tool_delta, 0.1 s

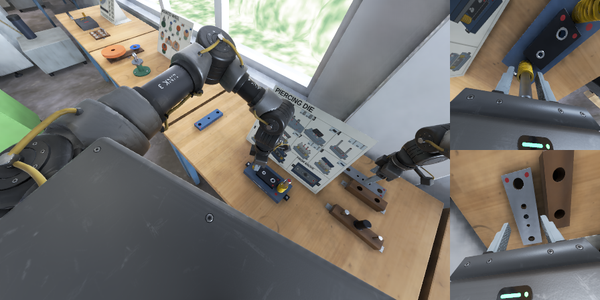R 639 617 249, 0 100 0, -74 0 -68, 63. L 144 600 302, 0 100 0, -28 0 -96, 44. Base. Camera 676, 0 85 53, 100 0 0

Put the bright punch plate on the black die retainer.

R500501513 L498498484500500499534
